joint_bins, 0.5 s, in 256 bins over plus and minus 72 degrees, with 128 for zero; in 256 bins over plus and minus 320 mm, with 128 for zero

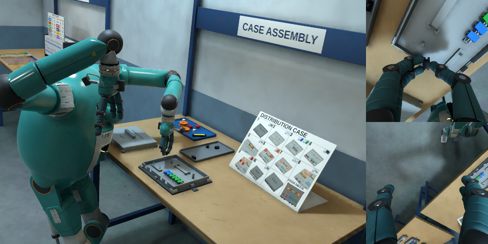R joints 119 110 -70 113 122 -115 -53, 298 -400 381, 1 0 -100, 0 100 0, 126, tips 0 -75 146, 12 74 147, -12 74 147. L joints 85 55 -73 121 -97 86 -15, 373 119 72, 0 1 -100, -16 -99 -1, 9, tips 0 13 145, 12 -13 146, -12 -13 147. Torso joints 468. Base. Camera 678 -1378 780, -15 93 -34, 98 19 9

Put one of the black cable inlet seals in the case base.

128 128 128 128 128 128 128 255 128 128 128 128 128 128 128 128 128 132 102 121 132 120 130 105 0 128 128 128 128 128 128 128 128 128 128 128 128 128
